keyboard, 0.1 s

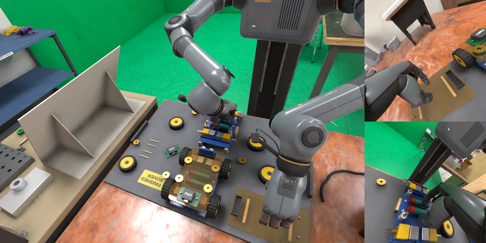R 79 524 520, 2 100 3, 69 -4 72, 10, tips 16 28 124, 25 65 125, 6 45 64, -14 43 57. L 152 531 197, 0 100 0, 42 0 91, 11, tips 17 -28 124, 25 -65 125, 6 -44 74, -13 -40 66. Camera 595, -8 69 72, 99 12 0

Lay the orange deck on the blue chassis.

R> r2 middle 0 0 3 ring 0 -1 3
